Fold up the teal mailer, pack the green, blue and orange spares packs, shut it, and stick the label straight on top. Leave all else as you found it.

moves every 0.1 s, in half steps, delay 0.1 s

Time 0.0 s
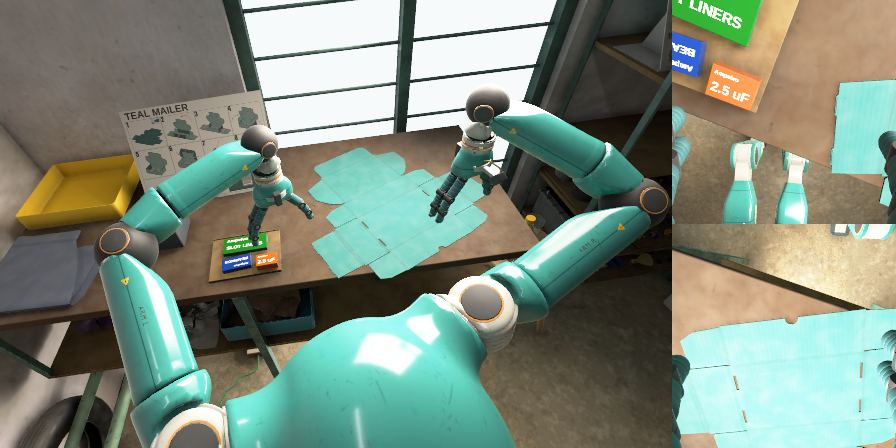C547 R560640393500600500412500452126t500425646i512574647m488574647e617613358 L453653392500600500588500548126t500575645i512426647m488426647e403607338

hold
B499498498
B495494492
B490488484
B485482476
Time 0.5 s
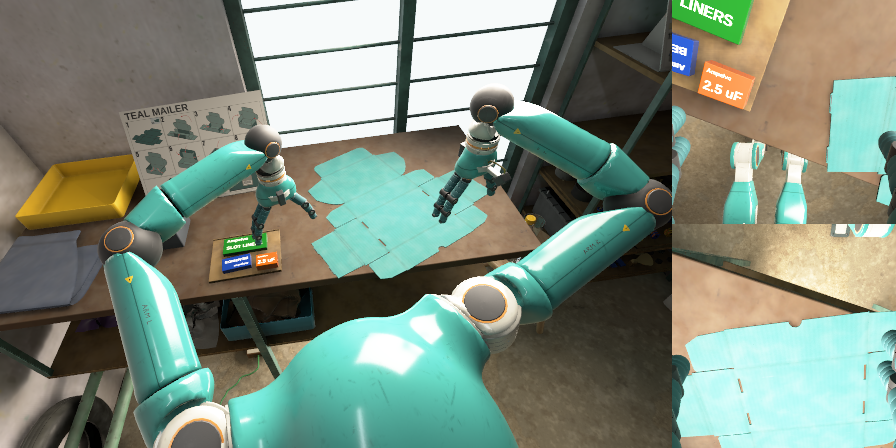C547 R565640391501600500411501454126t500425646i512574647m488574647e622613355 L459653393500600500589500546126t500575645i512426647m488426647e408607340

B480477470
B477473465
B474470460
B472468457
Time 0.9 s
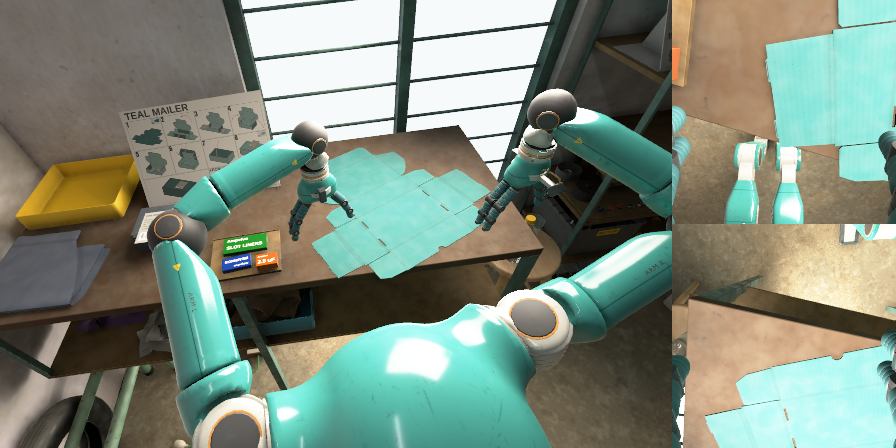C547 R588640383500600500407500463126t500425646i512574647m488574647e637613344 L482653394500600500593500538126t500575645i512426647m488426647e423607344

B471466455
B471466455
B472468457
B474470460
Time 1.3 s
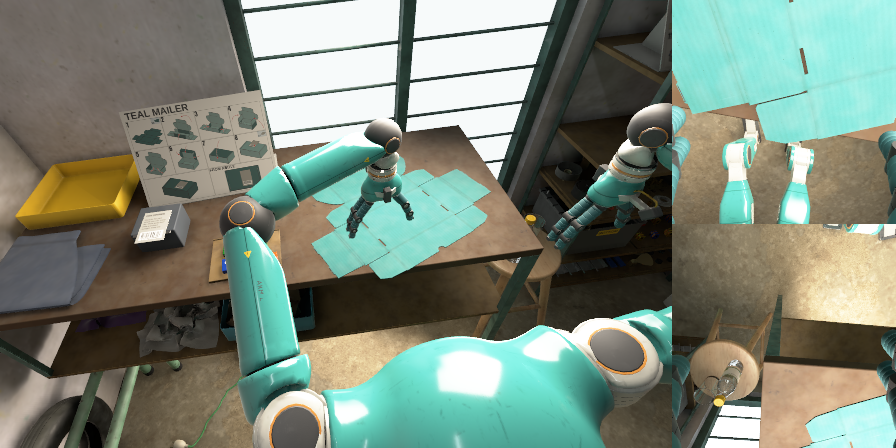C547 R621640366500600500403500476126t500425646i512574647m488574647e664613320 L517653391500600500597500525126t500575645i512426647m488426647e451607350

B477473464
B480477469
B484482475
B489487482
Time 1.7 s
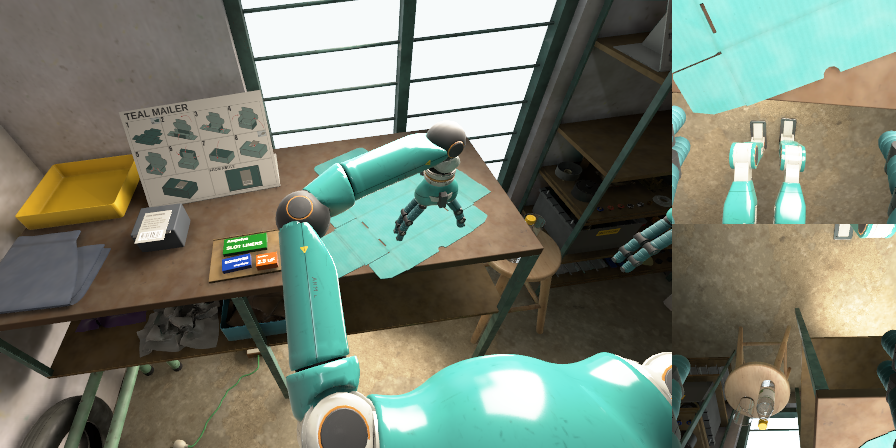C547 R644640349500600500401500486126t500425646i512574647m488574647e683613298 L544653386500600500599500515126t500575645i512426647m488426647e475607352

B494493490
hold
hold
hold
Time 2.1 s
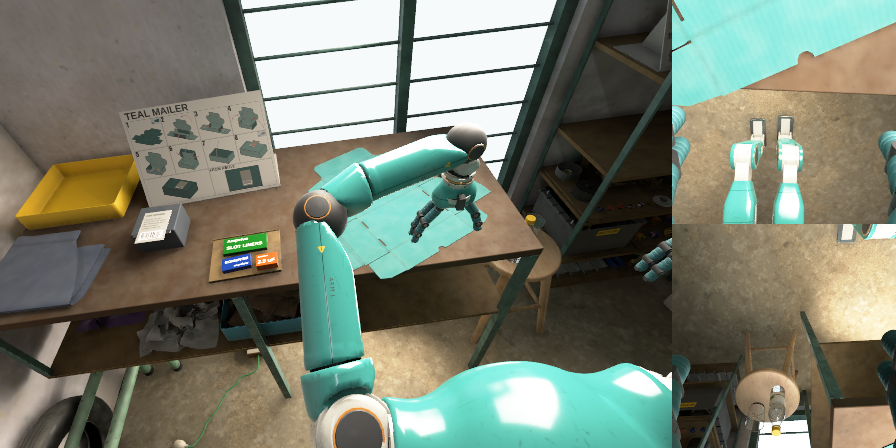C547 R649640345500600500401500488126t500425646i512574647m488574647e688613291 L549653384500600500599500512126t500575645i512426647m488426647e483607352

hold
hold
L454486509516488505500t500492500i500508500m500508500
L408472516531476512500t500488500i500512500m500512500
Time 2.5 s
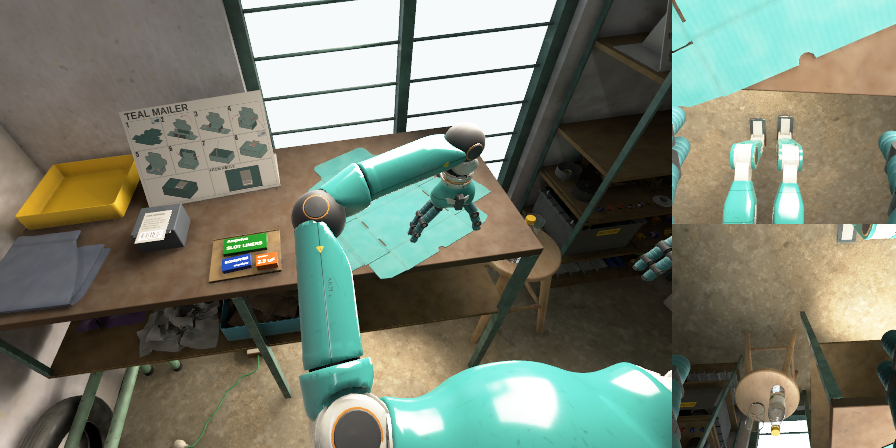C547 R648640345500600500401500488126t500425646i512574647m488574647e688613291 L548653384499600502599500513126t500575645i512426647m488426647e482607352

L389466518538472514500t500489500i500511500m500511500
L393468517538472514500t500491499i500511499m500511499
L396468520536472515500t500493500i500511500m500511500
L394468522536472515500t500494500i500511500m500511500
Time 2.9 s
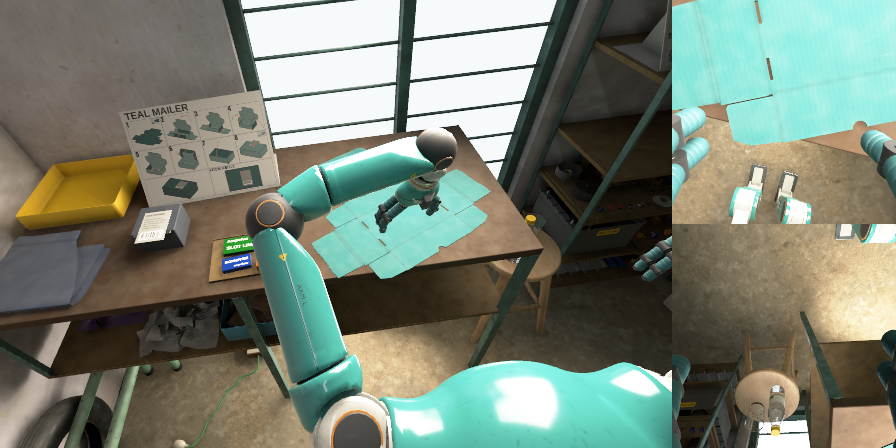C547 R648640345500600500401500488126t500425646i512574647m488574647e688613291 L524646389487595529594503534103t500561646i512441647m488441647e466601345

L393468520536472515500t500494500i500512500m500512500e442482456
L402470518535474514500t500493500i500512500m500512500e449486458
L441482511522484509500t500493500i500512500m500512500
L481494504t500492500i500505500m500505500
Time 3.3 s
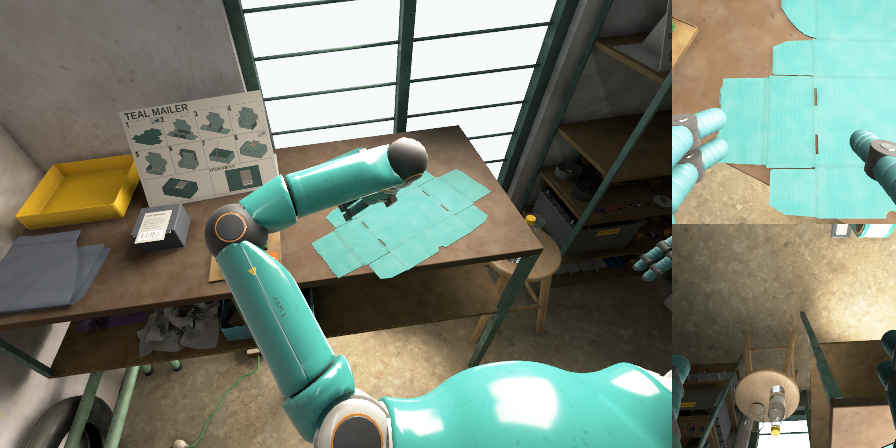C547 R648640345500600500401500488126t500425646i512574647m488574647e688613291 L502639394470582548585500553079t500553646i512457647m488457647e451598335

L498500501t500491500i500505500m500505500
Lt500491500i500503500m500503500
Lt500496500i500501500m500501500
Lt500495499i500507499m500507499
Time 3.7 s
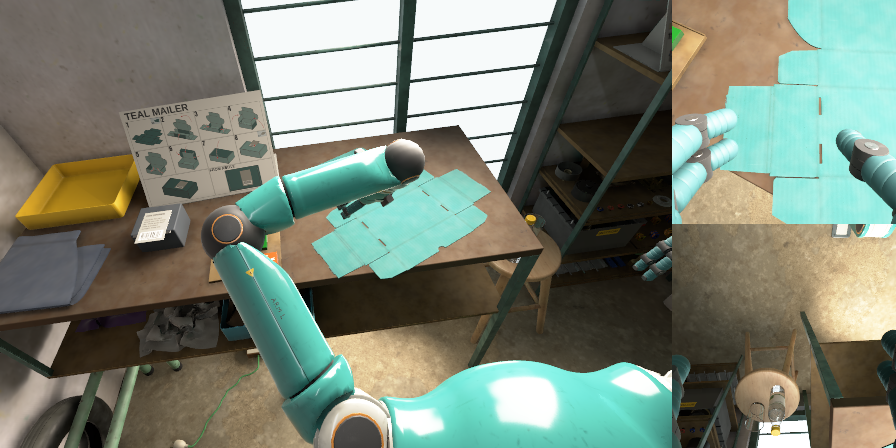C547 R648640345500600500401500488126t500425646i512574647m488574647e688613291 L502639395470582548585500553066t500544646i512461647m488461647e451598335

Lt500497500i500501500m500501500
R501500502501498502500 Lt500492499i500506499m500506499
R502500503502496503500 Lt500498500i500498500m500498500
R504500505502494503500
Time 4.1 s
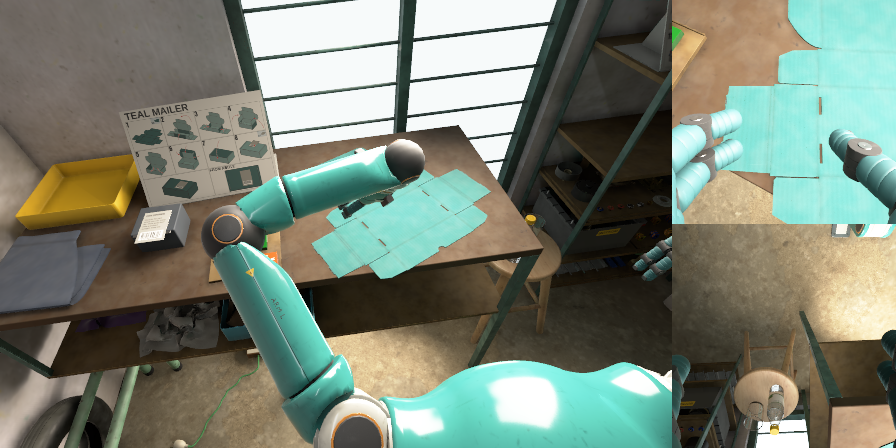C547 R648640345500600501401500487126t500425646i512574647m488574647e688613291 L502639395470582548585500553057t500538645i512464646m488464646e452598335

R505500506504494502500e503510500
R504502509504492502500e504512502
R506502511504492505500e504512499
R506502511505490506500e504514499
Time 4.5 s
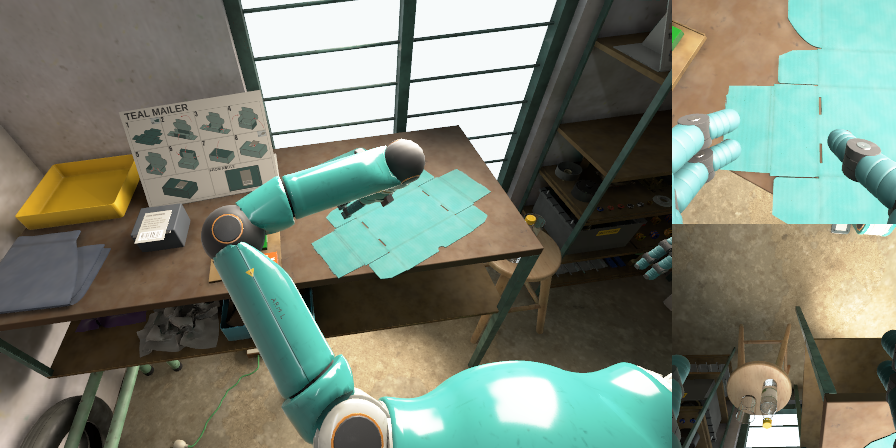C547 R649640347497600503402498482126t500425646i512574647m488574647e689615291 L502639395470582548585500553060t500539645i512462646m488462646e452598335

R507502512506488505500e505514496
R508502514509486506500e503514498
R509502516509486506500e505518496
R510502517509484506500e504518499
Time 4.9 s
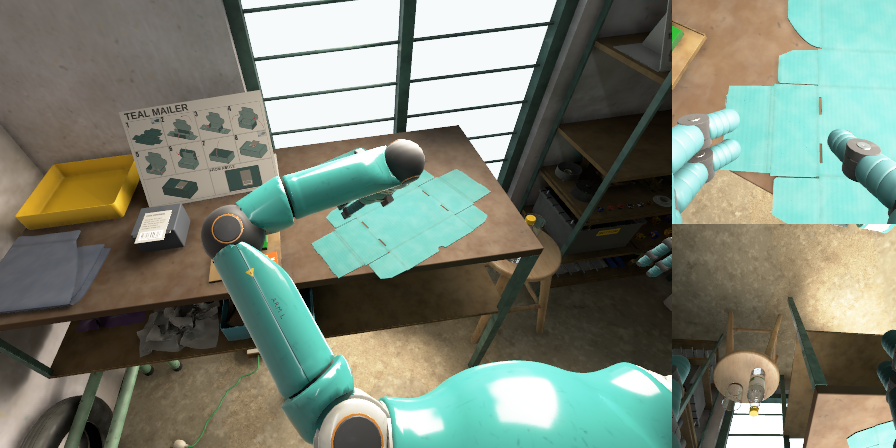C547 R651641350491599509404494471126t500425646i512574647m488574647e690619290 L502639395470582548585500553060t500539645i512462646m488462646e452598335

R512502519510482507500e504520502
R510504520510482507500e506524501
R510506523513482508500e506526501
R511506524513478508500e505528504
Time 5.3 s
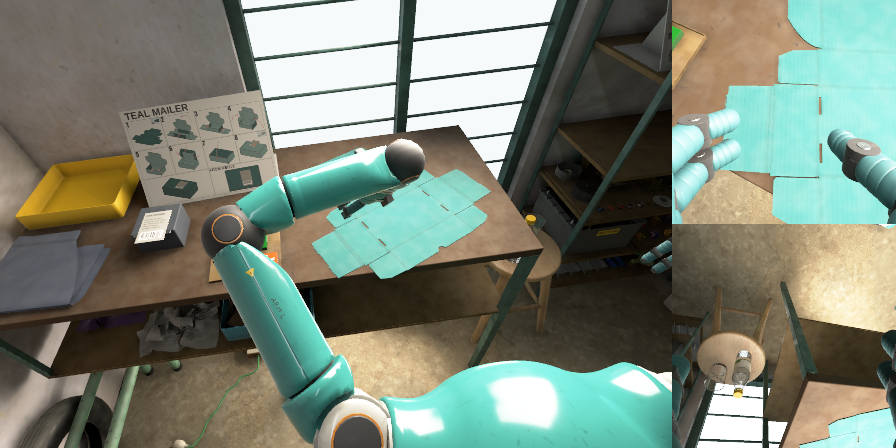C547 R653642354485598514409492459126t500425646i512574647m488574647e691623290 L502639395470582548585500553060t500539645i512462646m488462646e452598335

R509506526515478506500e505532506
R509508528515476506500e503528508
R508508531516476505500e503528510
R508508534516474505500e504536512
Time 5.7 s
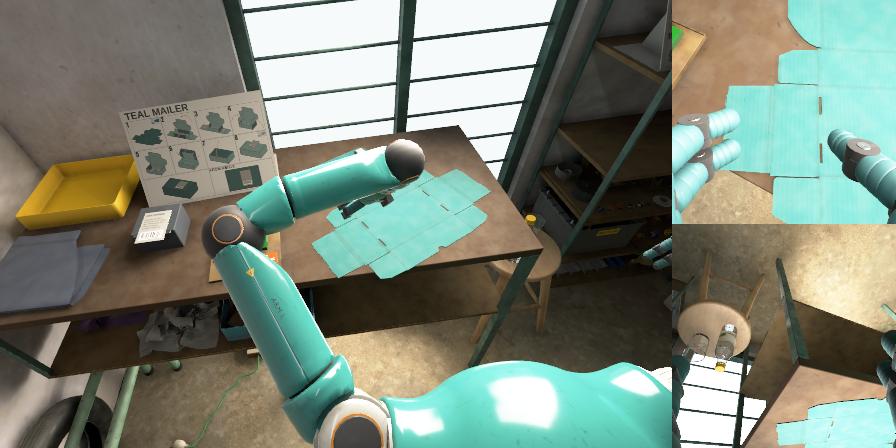C547 R655644361477595521418493443126t500425646i512574647m488574647e692629291 L502639395470582548585500553060t500539645i512462646m488462646e452598335

R506508535519472506500e502536516
R506510538521472504500e500532517
R501510539520472503500e500534520
R498510541521472502500e497532527
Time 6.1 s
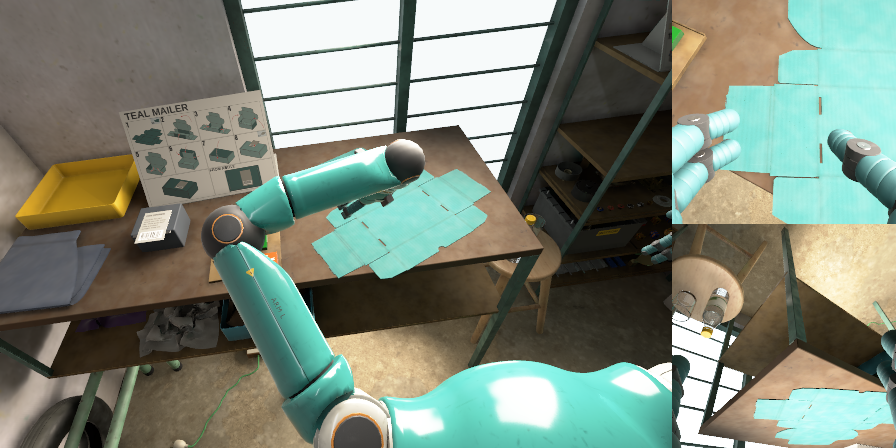C547 R656646369468590529433499426126t500425646i512574647m488574647e692636295 L502639395470582548585500553060t500539645i512462646m488462646e452598335

R496510545523470500500e496534528 Le498504501
R493510548523468500500e494534532 Le498502501
R490508550524468499500e492530536
R487508552524468499500e490530540
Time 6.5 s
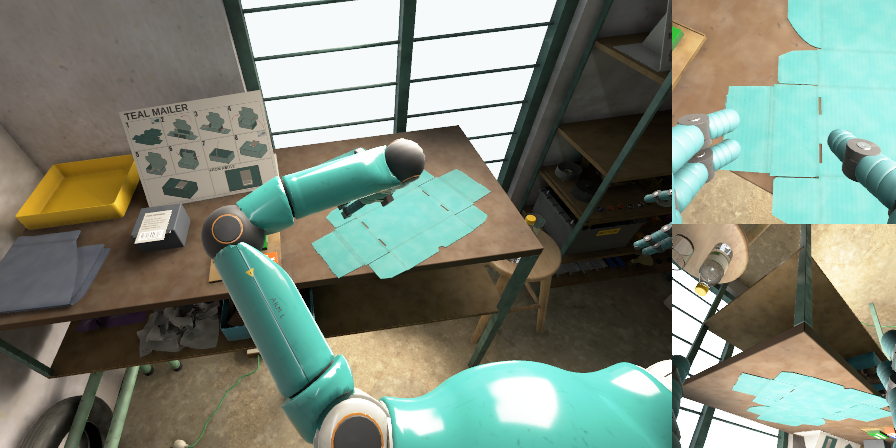C547 R654648381459584535455515412126t500425646i512574647m488574647e691645303 L502639395470582548585500553060t500539645i512462646m488462646e451598335

R482506553526468498500e488526541
R478504554526466495500e487524540
R475504554527466493500e485520544
R472500556530468493500e483518545
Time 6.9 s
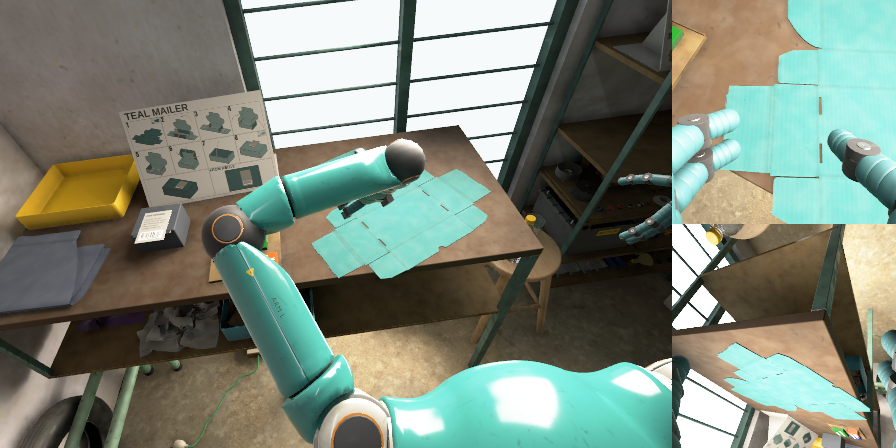C547 R649649393452578539479533408126t500425646i512574647m488574647e688650313 L502639395470582548585500553060t500539645i512462646m488462646e452598335

R467498557528468491500e482514546
R462494556528466491500e478510551
R459492555529466489500e477506550
R456494555530466487500e477500547
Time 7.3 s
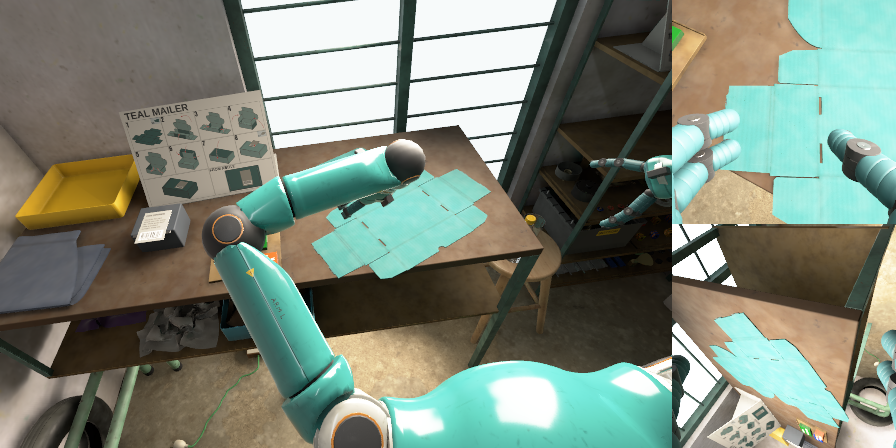C547 R641648406447573542506553415126t500425646i512574647m488574647e684651324 L502639395470582548585500553060t500539645i512462646m488462646e452598335

R451496551529466486500e474502549
R448496551528466484500e471498551
R443498550527464483500
R437502547526464481500
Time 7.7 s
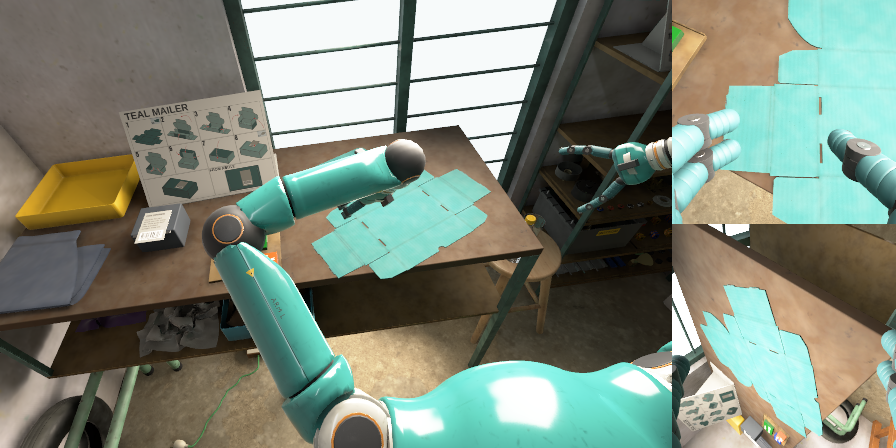C547 R631647416444571542531565431126t500425646i512574647m488574647e679651332 L502639395470582548585500553060t500539645i512462646m488462646e452598335

R432506543524464479500e466490548
R433506540524464479500e466484545
R432506536524464479500e465482543
R432504533523464478500e466480538
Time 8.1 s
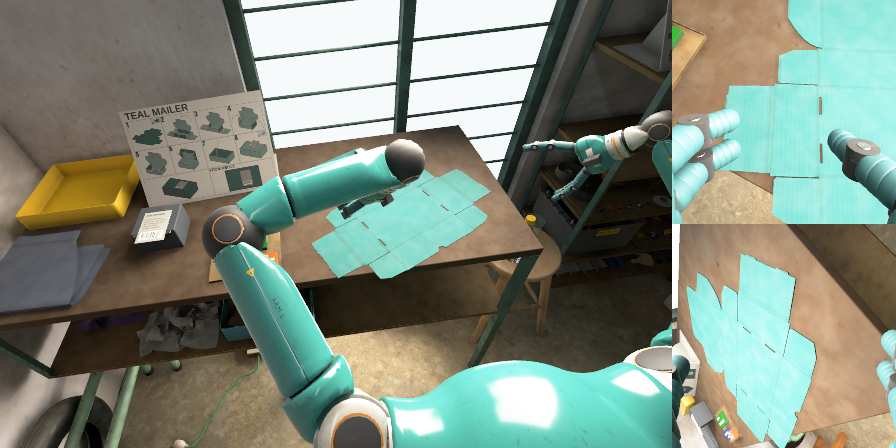C547 R616649426444573539558569456126t500425646i512574647m488574647e671648343 L502639395470582548585500553060t500539645i512462646m488462646e452598335

R433502530524464475500e463472540
R436498528524466475500e465474533
R440496523522468476500e465474531
R444494522522468476500e466470528
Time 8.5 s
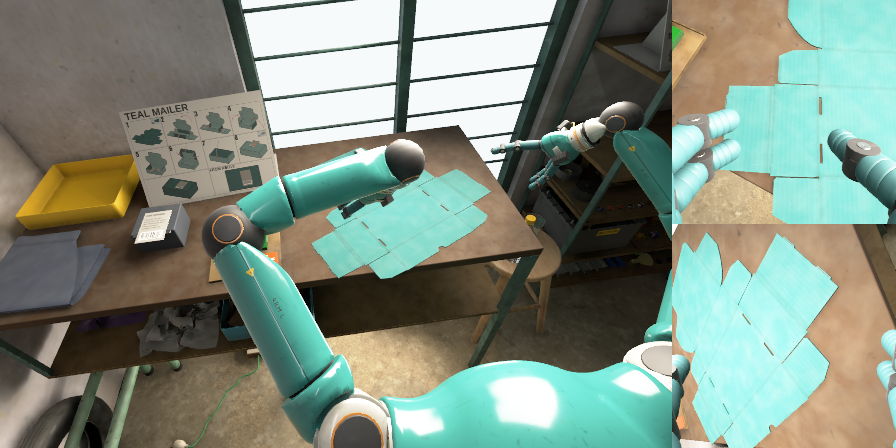C547 R601649432448576538579560487126t500425646i512574647m488574647e663643352 L502639395470582548585500553060t500539645i512462646m488462646e452598335

R447492519522470476500e468470524
R452490519522472476500e470468520
R458488517520474477500e470464520
R464486515520476477500e474468515
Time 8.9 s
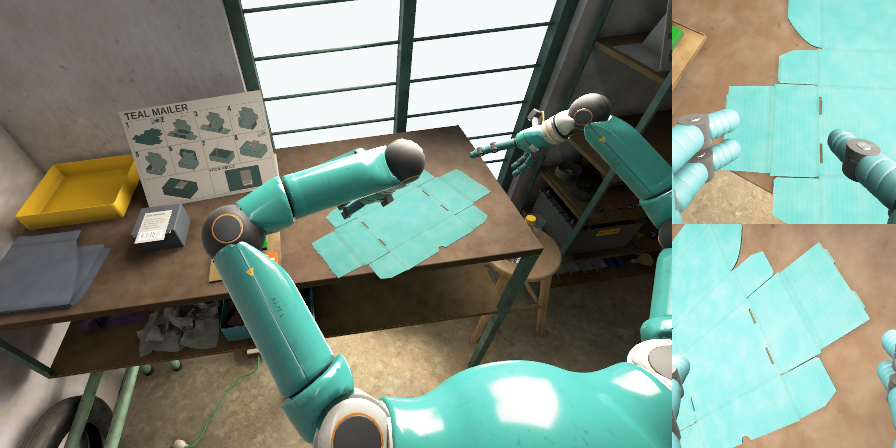C547 R590647436453579539588544515126t500425646i512574647m488574647e656636358 L502639395470582548585500553060t500539645i512462646m488462646e451598335

R467488512518476477500e474468515 Le502496499
R470484510517478480500e477466512
R474488509516482481500e479472508 Le500504500
R478484511516484481500e481472504
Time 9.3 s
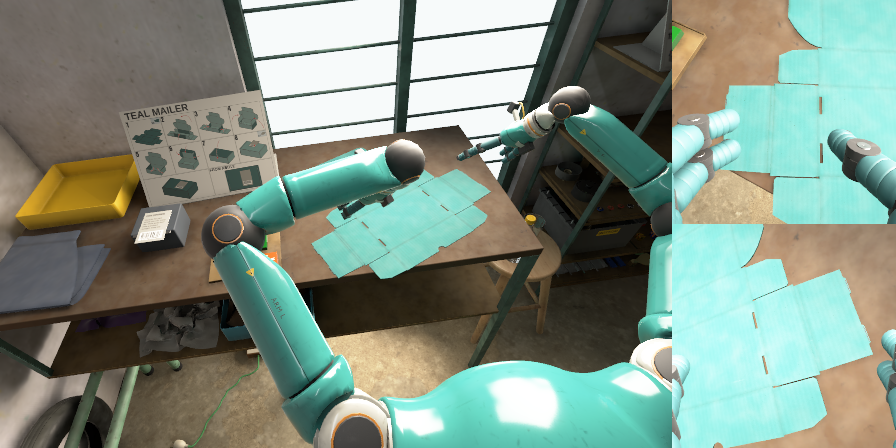C547 R582644440461582543590524537126t500425646i512574647m488574647e649627362 L502639395470582548585500553060t500539645i512462646m488462646e452598335

R482484509514484482500e479472508
R486486508511486484500e482480506
R488488507510488487500e487476502
R489496506508492487500e487484502 L500506500500500500500
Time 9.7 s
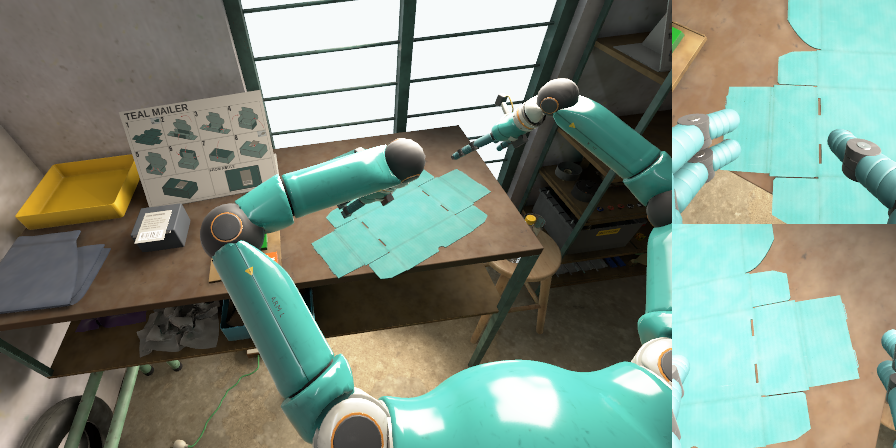C547 R579641441466582546587510548126t500425646i512574647m488574647e645623363 L502639394470582548585500553060t500539645i512462646m488462646e452597335

R494488505507494490500e490482500
R495490504507494492500
R497494502505496496500
R497496502503498498500
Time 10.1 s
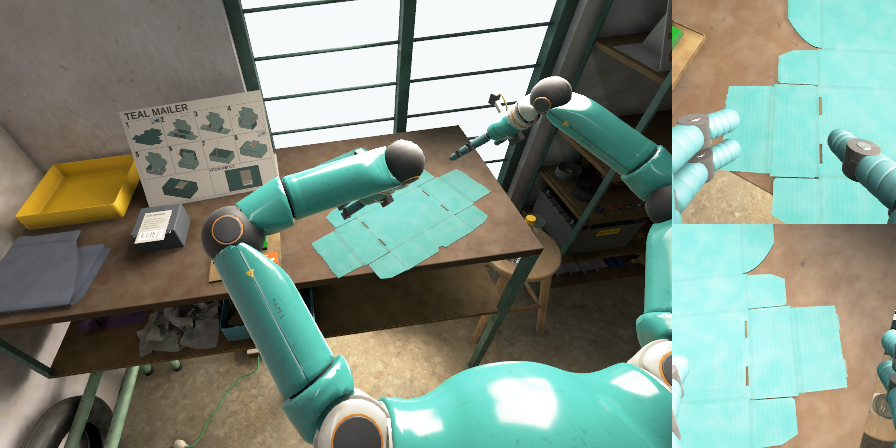C547 R578639442469582548585501553126t500425646i512574647m488574647e643620363 L502639395470582549585500553060t500539645i512462646m488462646e451598335

L500500500
R500500500
hold
hold
R486520518504498502500t500507500i500494500m500494500 L489520518505500504500
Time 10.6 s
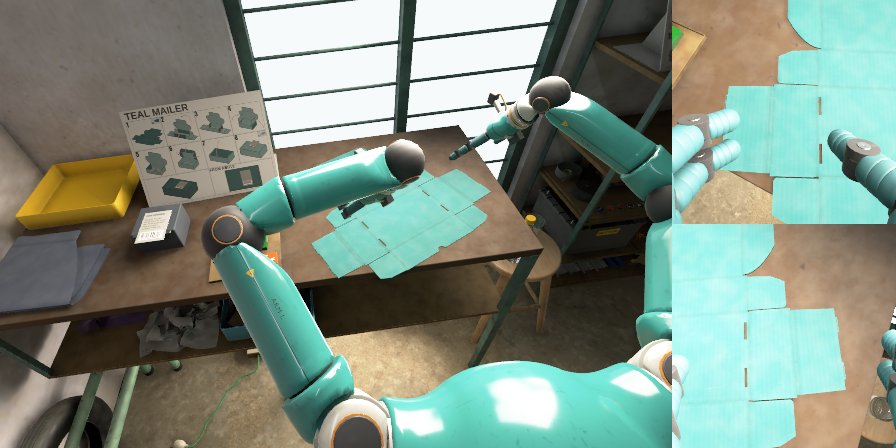C547 R578639443470582549585500553126t500425646i512574647m488574647e643619363 L502639395470582549585500553060t500539645i512462646m488462646e451598335

R473542537509498506500t500512500i500488500m500488500 L476540538510500507500
R466552545510500507500t500511500 L469550545512498509500
R468548544512500509500t500509499i500490499m500490499 L471548544512498509500
R469548543513498508500t500507500i500489500m500489500 L472546543513500508500
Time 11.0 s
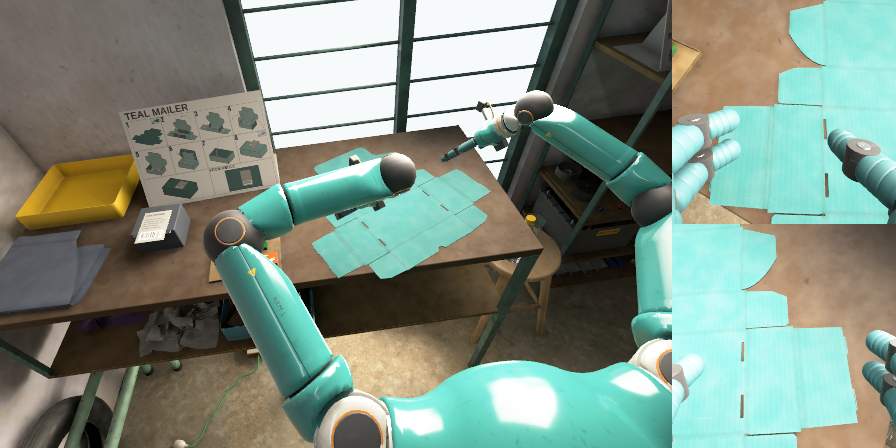C547 R572647450466577553584500554109t500436646i512562647m488562647e640624365 L496647403465577554584500554060t500539645i512462646m488462646e450602336

R469548543513498508500t500506500i500489500m500489500 L472546543512500506500e492520506
R468548544513500508500t500506500i500488500m500488500 L472546543512500506500
R468548544513500508500t500506500i500489500m500489500 L472546543513500508500
R469550543512500509500t500507500i500488500m500488500 L471548541512500509500
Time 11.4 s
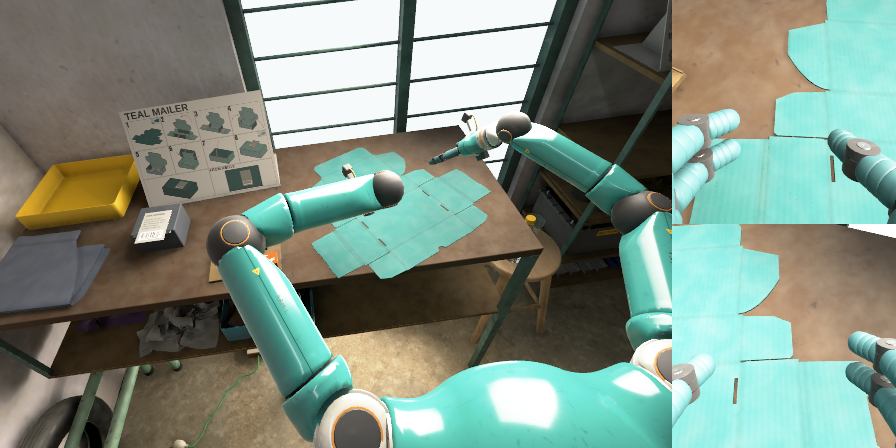C547 R564659461461569561584500554086t500445646i512548647m488548647e634633369 L490658414461569561584500554060t500539645i512462646m488462646e449609339

R471548541512498509500t500508500i500495500m500495500 L473548540512500509500
R476552535513498508500t500509500i500495500m500495500 L478552534513500508500
R480558527513500508500t500509500i500496500m500496500 L482556526512500506500
R488564517512500509500t500509500 L490562517510500507500
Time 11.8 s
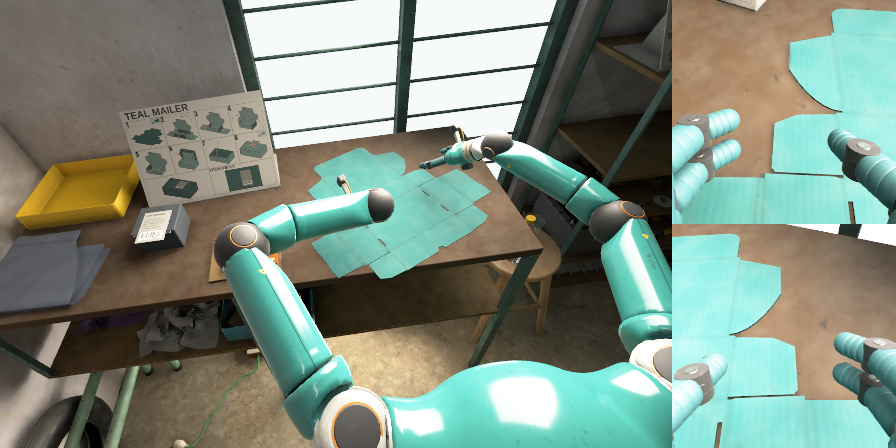C547 R559669469457562566583500555071t500453646i512541647m488541647e630639370 L485668421457562566584500555060t500539645i512462646m488462646e449614342

R494566509510500507500t500503500i500494500m500494500 L496564508510500507500
R498550501t500502500i500499500m500499500 L498548501e504522509
R499526498t500505499i500496499m500496499 L499526498e504510505
R500510500t500502500i500501500m500501500 L500510500e505502504
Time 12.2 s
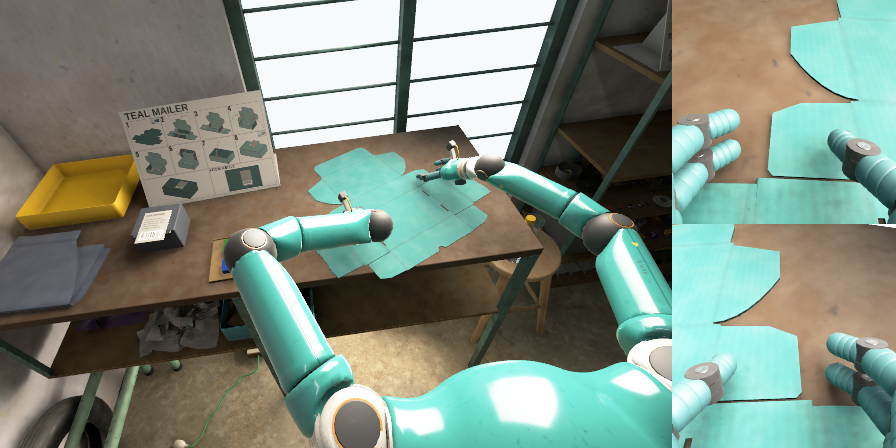C547 R558681471454556569583500555061t500459646i512537647m488537647e630648370 L484679423455556569584500555060t500539645i512462646m488462646e450621345

R500506500 L500506500500500500500
R500504500 L500504500
Rm500502500
Rm500503500
Lm500500501
R502504499500502500500
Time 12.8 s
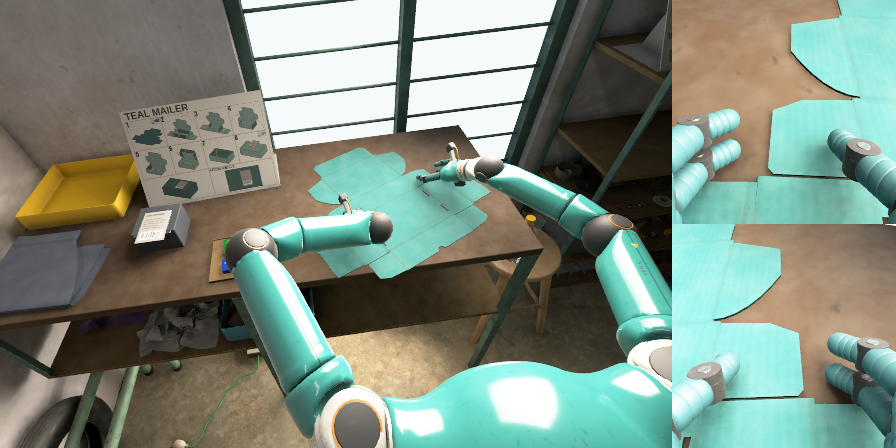C547 R558681470454556569583500555059t500461646i512537647m488537646e629649370 L484680423455556570584500555060t500539645i512462646m488462646e451621345

R506506485500504500500m500503501 L502504493500504500500
R513508468498506501500m500503501 L505506486500508500500
R521510444498510501500 L506506475499510498500
R527510425497514500500 L511506467499514498500
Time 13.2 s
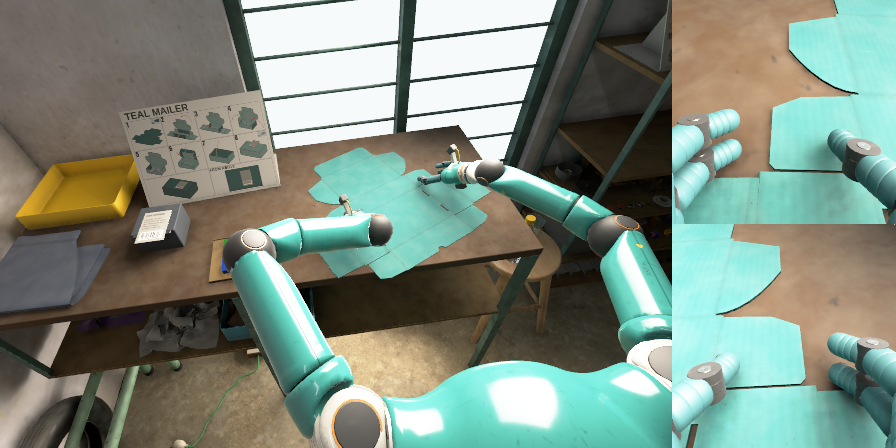C547 R559681466457555571585500552061t500461646i512537647m488540647e637649368 L485680421457555571586500551060t500539645i512462646m488463647e449621343

R532512416497518500500m500499500 L511506464499516498500
R532512416496518501500 L511506464499516498500m500499500
R530512416496518501500m500498500 L511506464499516498500
R530512416496518501500m500497500 L511508464499516498500m500498500
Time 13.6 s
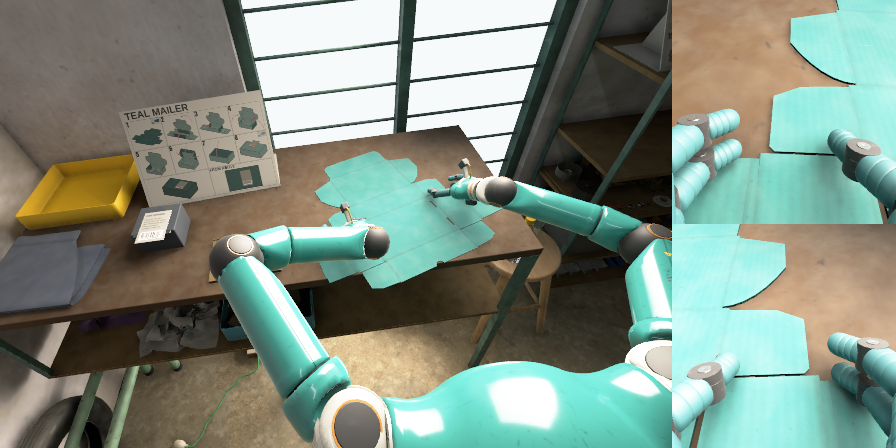C547 R565681451465555576590499543062t500461646i512537647m488541647e647650363 L487680415465555575591501542060t500539645i512462646m488463647e444620340

R532512416496518501500 L511508464499516498500m500499500
R532512416496518501500m500497500 L511508464498516497500
R530510416494518502500m500497499 L513508463498516497500
R529510419494516502500 L511508464499516498500
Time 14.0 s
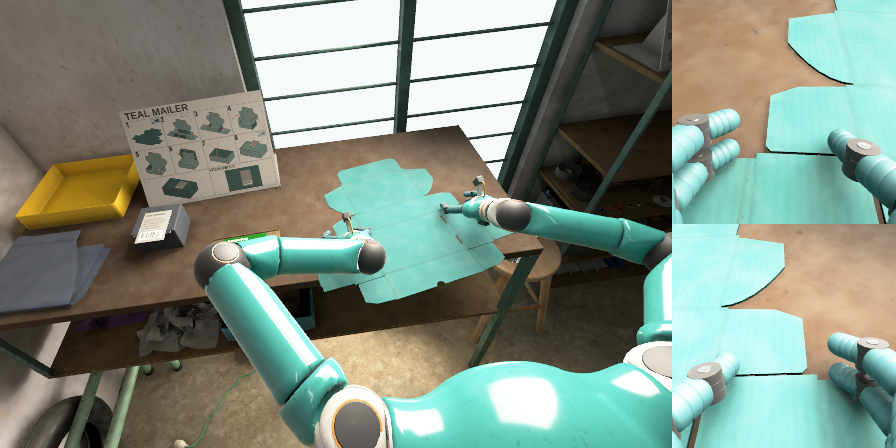C547 R572681433475555580595498531061t500461646i512537647m488539647e656651357 L489680407474555579595500530060t500539645i512462646m488461647e439620336

R526510431496514501500 L509508468499514498500
R521510444497512502500 L506508475498510497500m500501500
R516510461497510502500 L504508482498508497500
R511510474496508501500m500501501 L503508488
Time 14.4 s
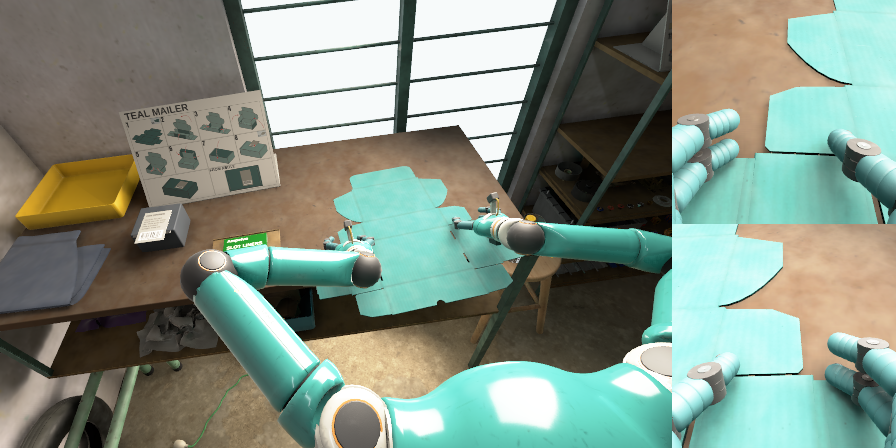C547 R577681418482555582598499521059t500461646i512537647m488536646e661651354 L491680401483555582598500520061t500539645i512462646m488461647e435620332

R506510485m500502501 L501508492497502500500m500502500
Rm500503501
Rm500504501
hold
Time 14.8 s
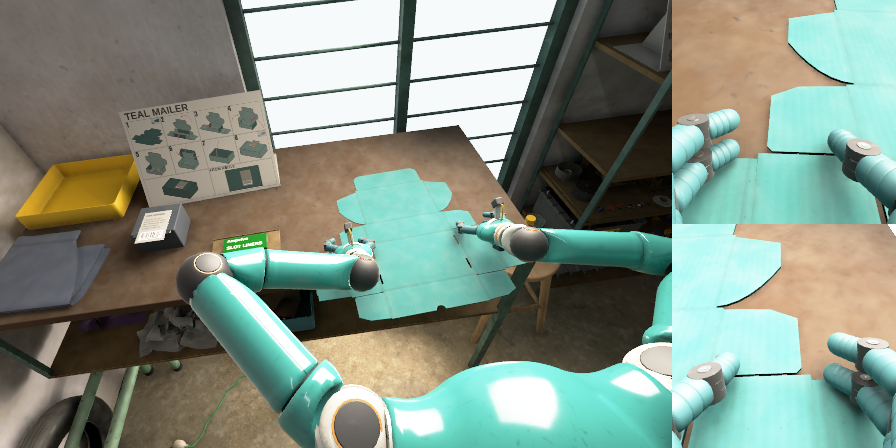C547 R578681415485555582598499518059t500460646i512537647m488535646e661651353 L492680400485555582598501517060t500539645i512462646m488461647e434620331

R502506499m500505501 L499504498m500502500
R501488504493502500500 L495486504494498495500
R501466512486502501500m500505501 L492464509488498494500
R500438520473502497500m500503500 L493438520475498494500
R501426524465502493500m500499500 L496428525464500492500m500499500
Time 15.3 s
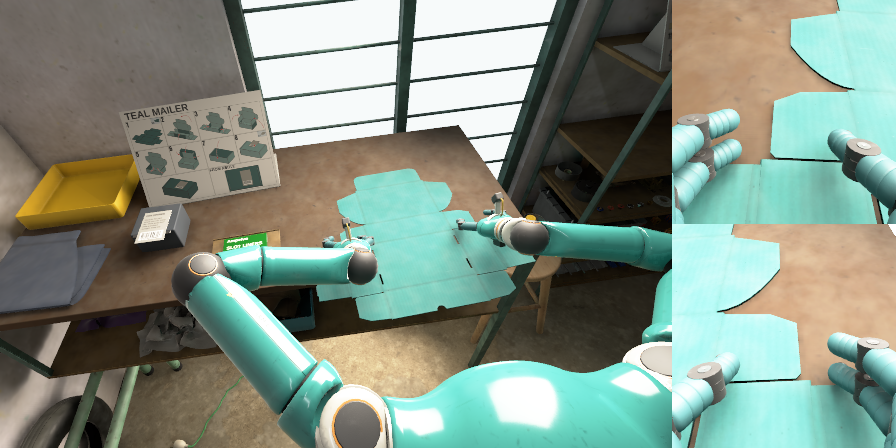C547 R579678416486559579598500518061t500460646i512537647m488539647e660648354 L491676400486559579598500518060t500539645i512462646m488463647e433617328

R499450516475500496500 L502448519475500494500e510462493
R498484504 L502482506490500497500e506482498
hold
hold
